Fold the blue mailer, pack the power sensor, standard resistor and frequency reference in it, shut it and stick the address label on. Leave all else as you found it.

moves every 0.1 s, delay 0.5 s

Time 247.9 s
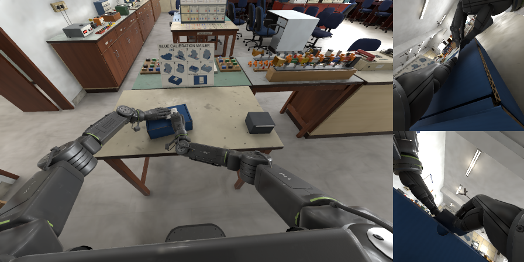C550 R468623373473543586487410541000t513536604i517545604m504545605r490543601l476542592e548602293 L446638379527594521424535446025t547412561i522380582m504370584r485378581l466397571e412584288 E496550

Rt500499500i500501500m500501500r500501500l500501500 Lt499501502i500501499m500502502r500502502
Rt500499500i500502500m500502500r500502500l500502500 Lt499501502i500501499m500502502r499501501
Rt500499500i500503500m500503500r500503500l500503500 Lt500501502i500501498m500503503
Rt500499499i500504500m500504500r500504500l500504500 Li500502500r500502502
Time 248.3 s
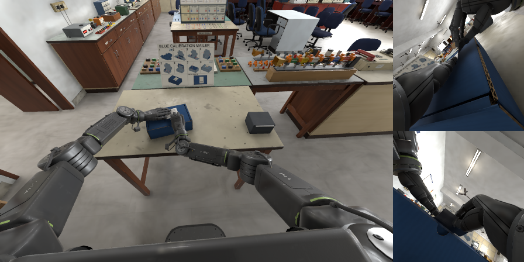C550 R468623373473543586487410541000t513536604i517545605m504545605r489544601l476542592e548602293 L446639379527594521424535446026t547412561i523379580m504369583r485378581l466397571e412584288 E496550

Rt500491499i500508500m500508500r500508500l500512500 Li500501498m500503504r500502502
Rt500491498i500506500r500508501l500508500 Lt499500500i500501499
Rt500491498l500506500 Li500500498r500503503
Rm500501500l501504500 Lt499499500i500500499
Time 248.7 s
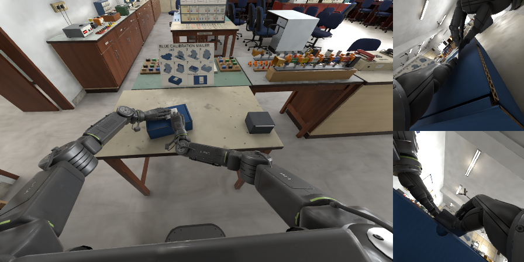C550 R468622373473543586487410541000t513533605i517545605m504546605r489544601l476543592e548602293 L446639379527594522424535446026t547413563i523379581m504370583r485378581l466397571e412584289 E496550

R501498499 Lt501500500i500500501m500504505r500503504
R501497499 Li500501503
R501496499t499500500l500501500 Lt499499499i500501504m500504506r499503504
R501495499t499502501 Li500500502m500505506
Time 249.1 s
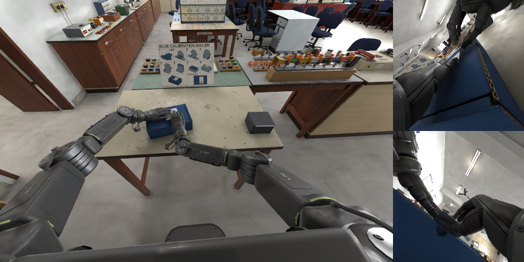C550 R468622373473543586487410541015t513526605i517552605m504553606r489552601l476552592e548602293 L446639379527594522423534446027t547414564i523379578m504370583r485377580l466397571e412584288 E496550

R501495499 Lt499499499i500501502m499506507
R501495500t500504501 Li500501502
R503496496t500504500 Li500500501
R505496488t500504500 Li500500501
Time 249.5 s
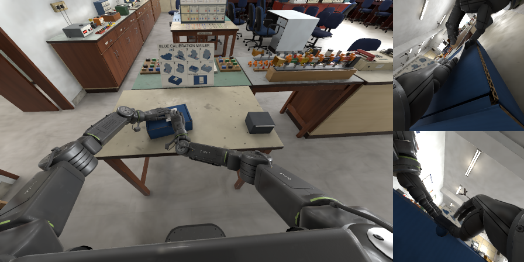C550 R468622373473543586487410541021t513521603i517553605m504554606r489554602l477556592e548602293 L446639379527594522423534446027t547413563i523379578m504369583r485377581l466397571e412584288 E496550

R508494478t500505499e517503497 L501502498i500502503
R511491471t500503500
R518489473500499500500 Li499503503
R527488480498499500500t500499500 Li500504504
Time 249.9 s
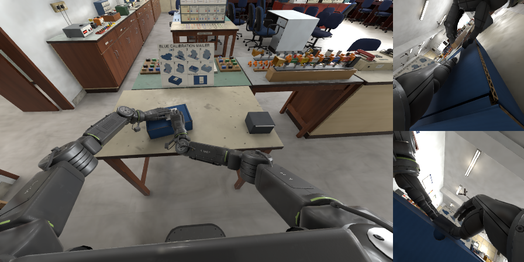C550 R468621373473543586487410541020t512521605i517553605m504554606r489554602l477556592e549602293 L446639379527594522423535446026t546412562i523379580m504370584r485378581l466397571e412585288 E496550

R539486492496498499500
R551485504494497498500e554484501 Li500501502m500506506
R559484513494496497500e558476501
R562484518493496497500e558471499 Li500502502m501506506
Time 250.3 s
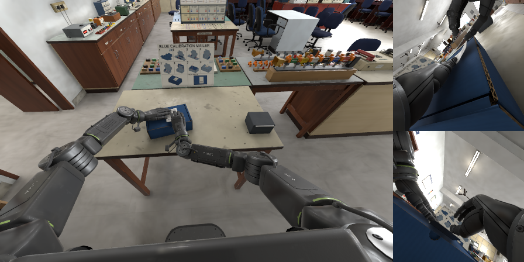C550 R470619367473543586487410541016t513525604i517553605m504554606r489554602l477556592e554603293 L446639379527594522423535446025t546412562i522379581m503370585r485378582l466397571e412585289 E496550

R563484519493496498500e555469496 Li501501501m501506507r500502502
R563484519492496498500
R552486516494497498500 Li500502502r500503502
R532491509 Li500502502r501503502
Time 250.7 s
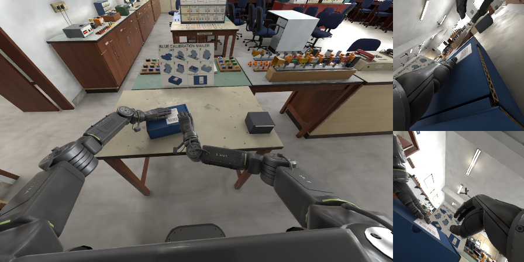C550 R482615363472547584485411544017t512525604i517553605m504554606r489554602l477556592e568602291 L446639379527594522424535446025t546412562i522379581m503370585r485378582l466397571e412585289 E496550

Lm500507507
Li500502502
R500499500500500500500 Lm501507506r500501501
hold
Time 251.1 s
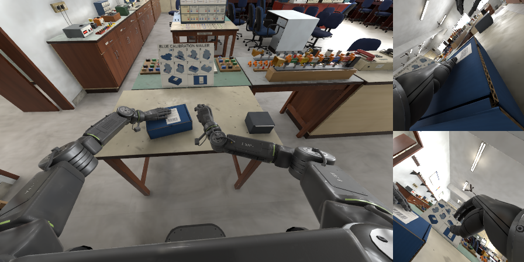C550 R503610369469554578480416551017t512524604i517554605m504554606r489554602l477556592e588591290 L446639379527594522424535446025t546412562i523379581m504370585r485378582l466397571e411585288 E496550

hold
Lr500501501
Lm501505506
R499501500
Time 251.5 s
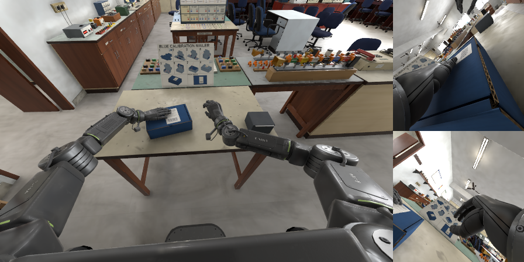C550 R511607371469557576478418553017t512524604i517554605m504554606r489554602l477556592e594587289 L446639379527594522424535446025t546412562i522379581m503371585r485379582l466397571e411585289 E496550

R498501500 Li501502503
Lm501507508r500501502
hold
Li500502502
Lm500507508r500503504
Lm500507507r500503504
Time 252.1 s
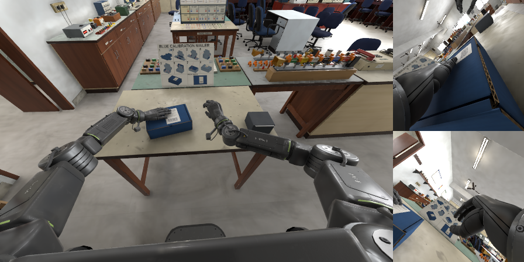C550 R511607372469557576478418553017t512524604i517554605m504554606r489554602l477556592e594587289 L446639379527594522424535446025t546412562i522379581m504371585r485379581l466397571e411585288 E496550

L500502498i500503502m500506506
L500495498m500506507
L501487496i500502502m500507507
L505486487
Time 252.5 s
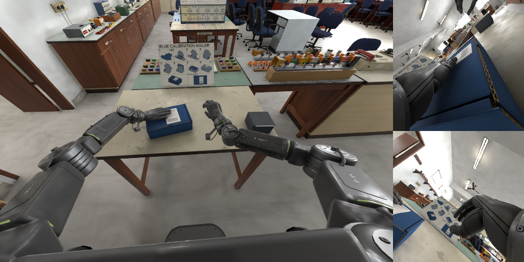C550 R510608372469557576478418553017t512524604i517554605m504554606r489554602l477556592e594588289 L446639379527594522424535446025t546412562i523379581m504371585r485378582l466397571e411585289 E496550

L510488476i500499500m501503503r500499499
L514493467i500498499m501501500r500498497e470495481
L515498465i500498498m500495495r500497497e474494482
L512504473m500495494
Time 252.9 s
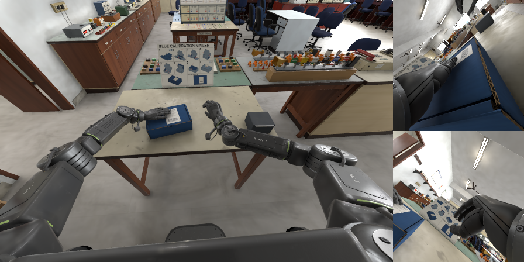C550 R510608372469557576478418553017t512524604i517554605m504554606r489554602l477556592e593588289 L446638379527594522424534445023t546412562i523381582m504372587r485380584l466397571e411584288 E496550

L508509483i500499498
L504514492i500499498m500497497r500500499
L503514497r500499498
L506510498
